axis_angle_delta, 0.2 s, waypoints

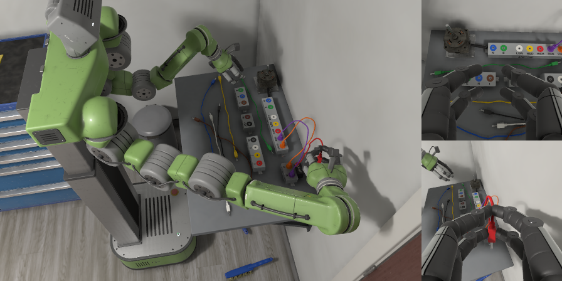R 654 -340 407, 24 86 -46, 96 -27 -1, 0, tips 18 -4 147, 18 6 147, -18 11 146, -18 -11 146. L 524 191 214, 57 0 -82, -1 -100 0, 25, tips 18 20 147, 18 -20 147, -18 -20 147, -18 20 147. Base. Camera 330 -813 1246, 3 56 -82, 99 -14 -6

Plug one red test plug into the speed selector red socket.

right position: -0.1 0.0 3.7; rotation: 0.91 -0.38 0.18 2.8; thumb: 0.0 2.4 -1.5; index: 0.0 -3.5 -2.4; middle: 0.0 -3.2 -1.9; ring: 0.0 3.1 -1.8
left position: 0.0 0.0 0.0; rotation: -0.86 0.02 0.51 0.1; gripper: 2.5; thumb: 0.0 0.0 0.0; index: 0.0 0.0 0.0; middle: 0.0 0.0 0.0; ring: 0.0 0.0 0.0
base: 0.0 0.0 0.0
